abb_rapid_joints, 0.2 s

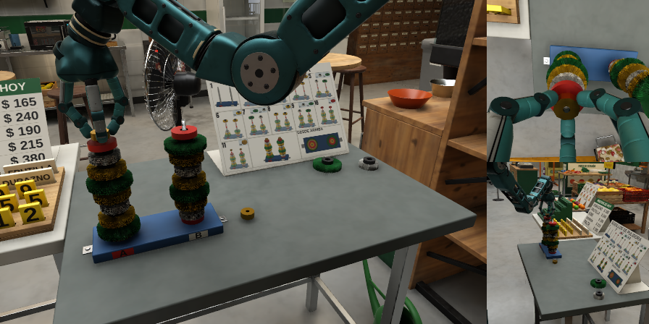R joints -18 40 83 11 -84 167, 598 191 247, 0 1 -100, -83 -56 0, 27, tips 0 -22 152, 18 10 152, -20 11 152. Torso joints 834. Base. Camera 29 472 452, 58 -69 -42, -77 -64 -2
MoveAbsJ [-18.1,39.6,82.8,10.6,-83.7,166.5], vmax, fine, tool0;
g_MoveTo 27.3;
Set_thumb [0.0,-22.2,152.2];
Set_index [18.1,10.5,151.9];
Set_middle [-19.6,11.3,152.4];
Set_torso [833.6];
Set_base [0.0,0.0,0.0];

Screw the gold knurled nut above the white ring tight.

MoveAbsJ [-18.7,39.3,83.1,7.9,-82.9,169.7], vmax, fine, tool0;
g_MoveTo 29.2;
Set_thumb [0.0,-23.2,151.2];
Set_index [20.3,12.0,151.7];
Set_middle [-19.6,11.3,151.4];
Set_base [-0.1,0.0,0.0];
